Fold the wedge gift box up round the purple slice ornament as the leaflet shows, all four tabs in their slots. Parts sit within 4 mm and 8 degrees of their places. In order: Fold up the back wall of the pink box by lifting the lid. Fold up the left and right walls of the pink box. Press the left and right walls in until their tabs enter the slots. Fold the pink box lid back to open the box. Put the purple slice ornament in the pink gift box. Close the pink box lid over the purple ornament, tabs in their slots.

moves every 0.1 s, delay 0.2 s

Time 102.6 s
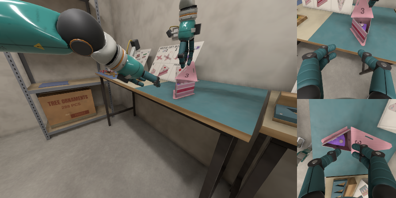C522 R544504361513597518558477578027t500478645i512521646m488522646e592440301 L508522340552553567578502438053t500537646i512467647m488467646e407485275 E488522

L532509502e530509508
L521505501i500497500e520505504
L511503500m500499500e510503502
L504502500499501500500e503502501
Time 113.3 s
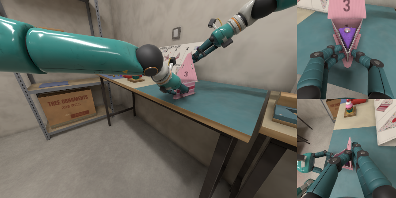C522 R554497368436564542567520571000t500519641i512522658m488522658e625449277 L536532350554553565577500437017t500520645i512482647m488489646e436492282 E488522

R478513472 Li500504499m500504499
R481522476t500516484
R485530482
R491532488t500516484
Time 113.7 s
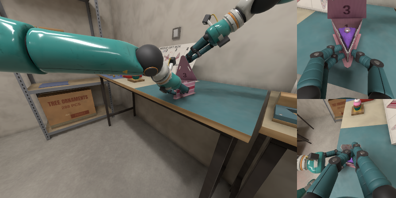C522 R544500357436564542567520571000t500518641i512522658m488521658e626446275 L536532350554553565577500436017t500519645i512482647m488489646e436492282 E488522

R496530494
R498523498e496503506
R500516500t500520481
R501510501t500517484
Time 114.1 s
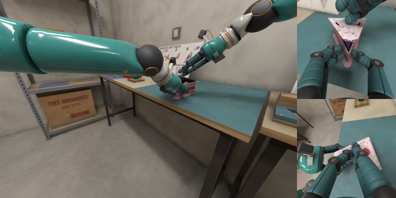C522 R540513352436564542567520571000t500517641i512521658m488520657e626449276 L536532349554553565577500436017t500520645i512483647m488489646e436492282 E488522

R501509501
R500507501t500518483
Rt500517484
R500502500m500494499
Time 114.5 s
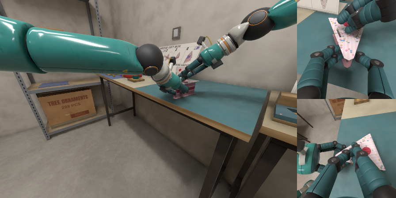C522 R540516353436564543567520572000t500516641i512521658m488519657e625449278 L536532350554553565577500437017t500520645i512483647m488489646e436492283 E488522

R501499499m500493499
R503494498m500494499
R504488497t500518483m500495499
R504486497t500517484
R503490497t500520481
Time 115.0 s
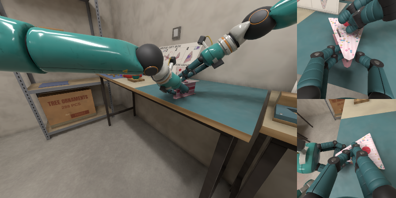C522 R541515352436564542567520572000t500516641i512521658m488519657e626449277 L536532350554553565577500436016t500519645i512483647m488489647e436492283 E488522

R502495499t500517484
R500498500t500518483
R500499500t500517485
hold
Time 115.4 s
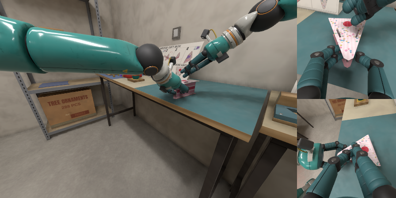C522 R542511351436564542567520572000t500517641i512521658m488519657e627448274 L536532350554553565577500436016t500519645i512483647m488489647e436492283 E488522

hold
Lt500498499i500502499m500502499
R502498500 Lt500501500i500499500m500499500
R504496499t500517484 Lt500502500i500498500m500498500
R507493499t500518483 Lt500503500i500497500m500497500
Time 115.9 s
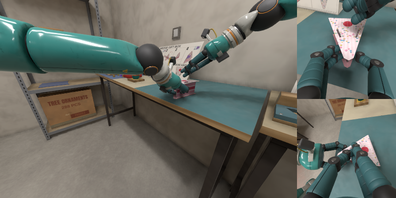C522 R542511351436564542567520572000t500517641i512521658m488519657e627448274 L536532350554553565577500436017t500520645i512483646m488489647e436492283 E488522

R510491498 L499499498t500504500i500496500m500496500
R513488498t500518484 L496498495t500508500i500491500m500487500
R515485497t500518484 L491496490500499500500t500516500i500484500m500479500
R517483497 L486493485t500515500i500484500m500479500
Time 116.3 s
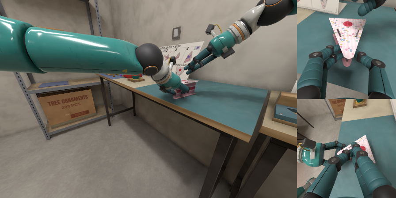C522 R546507350436564542567520571000t500517641i512521658m488519657e629447271 L535532349554553565577500436025t500524645i512479647m488485647e435492283 E488522

R517484497 L480486487501497500500t500509500
R516485498 L473479495500493500500
R513488499 L469474504500490500500t500501500e481486499
R510490499 L469472511500488500500e485483500
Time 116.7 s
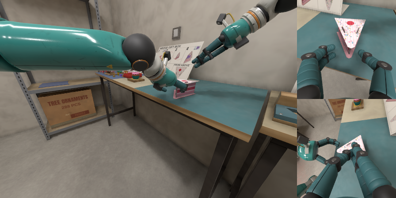C522 R553500349436564542567520571000t500517641i512521658m488519657e632445265 L528527344551553568580500440058t500538645i512463647m488464647e428492281 E488522

R507493499t500517485 L473475512500488500500e490485501
R505495499t500518483 L478479510500490500500
Rt500519483 L484485507500493500500
Rt500518484 L489489505500496500500
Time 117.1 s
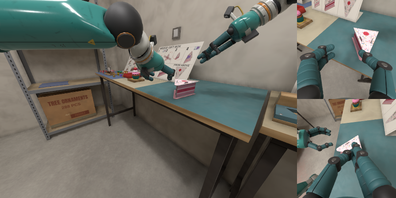C522 R557496348436564542567520572000t500518641i512521658m488519657e633444262 L515516348539553575589500454060t500539645i512462646m488462647e421486281 E488522

L495495503500498500500
R500500500t500518483
Rt500518484 L500500500
hold
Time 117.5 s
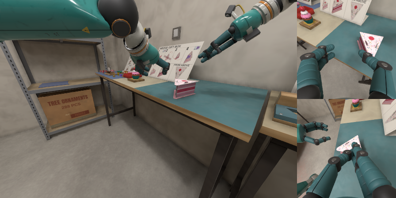C522 R558496348436564542567520572000t500518641i512521658m488519657e634444261 L511512350535553577591500459060t500539645i512462646m488462647e419483281 E488522

Rt500518483
Rt500518484
hold
Rt500519483
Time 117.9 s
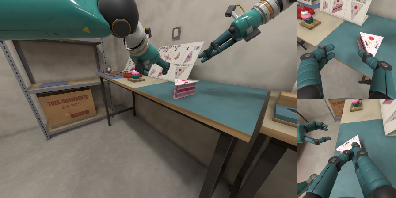C522 R558496348436564542567520572000t500518641i512521658m488519657e634444261 L511512350535553577591500459060t500539645i512462646m488462647e420483281 E488522

Rt500518484
hold
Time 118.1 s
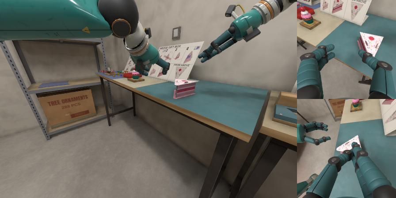C522 R558496348436564542567520572000t500518641i512521658m488519657e634444261 L511512350535553577591500459060t500539645i512462646m488462647e420483281 E488522

Rt500519483
Rt500518484
hold
Rt500519483
Rt500518484
hold
Rt500519483
Rt500518484
hold
Rt500519483
Rt500518484
hold
Rt500519483
Rt500518484
hold
Rt500519483
Rt500518484
hold
Rt500519483
Rt500518484
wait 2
Rt500518485
done
